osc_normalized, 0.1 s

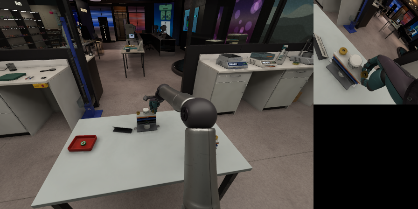R 725 -36 151, -1 0 -100, 99 17 -1, 17, tips 14 32 123, 24 64 125, 6 64 124, -10 40 63, -21 39 57. Base. Camera 29 129 672, 81 -22 -54, -26 -97 0

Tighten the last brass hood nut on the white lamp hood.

[0.001, 0.003, -0.001, 0.002, -0.001, -0.262, 0.95, 0.000, 0.000, 0.000, 0.000, -0.006, -0.003, 0.000, -0.008, -0.001, 0.000, 0.000, -0.007, 0.000, 0.003, -0.007, 0.000, 0.000, 0.000]
